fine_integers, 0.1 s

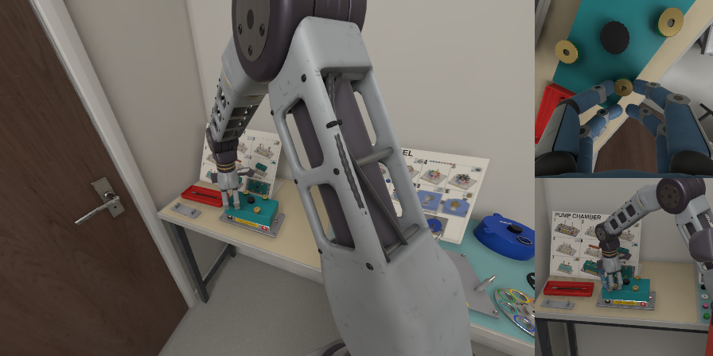R 822 128 99, 0 0 -100, -100 8 0, 20, tips 18 -18 146, 18 18 146, -18 10 144, -18 -10 144. Base. Head -18 33. Camera 297 162 541, 80 -26 -54, -31 -95 0
82174,12813,9948,21277,-23107,40,2007,1839,-1812,14643,1842,1794,14643,-1842,958,14369,-1842,-981,14355,0,0,0,-3186,5739

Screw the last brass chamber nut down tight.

82841,12528,10030,16512,-26735,53,439,1837,-74,13900,1842,-603,13546,-1842,-638,13618,-1842,562,13603,2,-6,-2,-3163,5740
